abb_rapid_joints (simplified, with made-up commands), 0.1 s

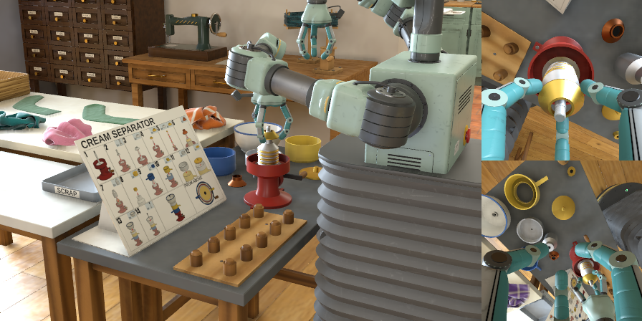R joints 131 60 -103 90 -129 147 34, 438 -410 382, 0 0 -100, -47 88 0, 39, tips 0 -28 146, 24 14 146, -24 14 146. L joints 99 -11 -92 70 -115 108 18, 469 -152 188, 0 0 -100, 88 -47 0, 55, tips 0 35 147, 31 -18 146, -32 -17 146. Torso joints 274. Base. Camera -263 1374 675, 45 -84 -32, -88 -47 0
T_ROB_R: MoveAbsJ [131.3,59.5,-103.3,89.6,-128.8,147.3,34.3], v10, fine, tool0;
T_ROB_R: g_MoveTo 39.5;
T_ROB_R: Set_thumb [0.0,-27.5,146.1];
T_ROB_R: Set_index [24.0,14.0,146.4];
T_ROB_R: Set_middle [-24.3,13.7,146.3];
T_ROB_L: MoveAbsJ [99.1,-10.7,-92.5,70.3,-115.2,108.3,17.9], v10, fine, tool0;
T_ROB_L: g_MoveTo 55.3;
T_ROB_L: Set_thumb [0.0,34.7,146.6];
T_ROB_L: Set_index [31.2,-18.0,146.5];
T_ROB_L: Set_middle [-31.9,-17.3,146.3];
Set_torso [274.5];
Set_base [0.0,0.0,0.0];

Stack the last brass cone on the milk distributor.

T_ROB_R: MoveAbsJ [131.5,59.5,-103.4,89.5,-128.9,147.4,34.2], v10, fine, tool0;
T_ROB_R: g_MoveTo 40.0;
T_ROB_R: Set_thumb [0.0,-27.6,146.1];
T_ROB_R: Set_index [24.7,14.3,146.3];
T_ROB_R: Set_middle [-24.3,13.8,146.3];
T_ROB_L: MoveAbsJ [97.9,-10.5,-91.8,70.9,-116.8,108.7,18.2], v80, fine, tool0;
T_ROB_L: g_MoveTo 40.3;
T_ROB_L: Set_thumb [0.0,32.4,146.5];
T_ROB_L: Set_index [29.1,-16.6,146.6];
T_ROB_L: Set_middle [-29.5,-15.8,145.7];
Set_torso [273.5];
Set_base [0.0,-0.1,0.0];
